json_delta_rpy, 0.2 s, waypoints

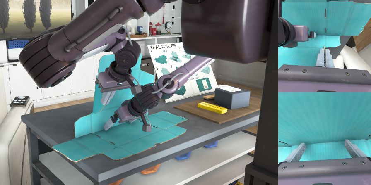R 526 -4 18, 74 2 -67, -3 100 0, 110. L 455 108 148, 56 0 -83, 1 100 1, 2. Base. Camera -388 679 462, 73 -62 -27, -64 -77 2

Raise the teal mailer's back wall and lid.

{"right": {"position": {"x": 3.5, "y": -2.9, "z": -10.0}, "rotation": {"roll": 0.0, "pitch": 0.8, "yaw": -1.0}}, "left": {"position": {"x": 40.4, "y": 0.1, "z": 18.5}, "rotation": {"roll": -0.3, "pitch": -1.0, "yaw": 0.6}, "grip": 0.00}, "base": {"forward": 0.1, "left": 0.0, "turn_left": 0.0}}
